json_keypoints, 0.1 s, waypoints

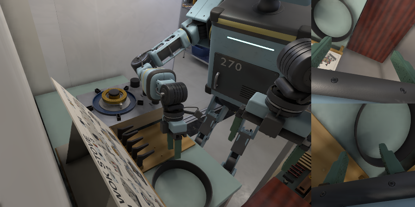R 496 -30 887, 19 31 -93, 51 78 36, 57. L 520 192 1098, 0 0 -100, 0 100 0, 110. Base. Camera 912 192 1426, -64 -50 -59, -66 75 8
{"right": {"points": [473.2, -66.9, 999.1, 476.6, -60.5, 873.2, 516.0, -0.1, 901.1]}, "left": {"points": [520.0, 191.8, 1218.2, 520.1, 256.8, 1098.3, 520.0, 126.8, 1098.2]}, "base": [0.0, 0.0, 0.000]}

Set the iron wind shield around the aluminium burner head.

{"right": {"points": [474.3, -67.6, 991.6, 487.2, -46.7, 872.5, 507.7, -15.2, 887.0]}, "left": {"points": [520.3, 192.0, 1217.5, 520.3, 257.0, 1097.5, 520.3, 127.0, 1097.5]}, "base": [-0.5, -0.2, 0.000]}
